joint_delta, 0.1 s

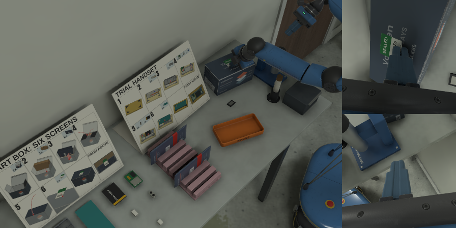R joints 17 11 100 39 -90 121, 579 -219 157, 45 52 -72, 76 -65 1, 0. L joints -9 39 55 13 -67 64, 743 58 124, 42 -28 -87, -72 48 -50, 0. Torso joints 725. Base. Camera 429 1315 1390, 27 -55 -79, -89 -45 0

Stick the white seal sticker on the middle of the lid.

R500500500500500500502 L500501498501500499499 B500500500
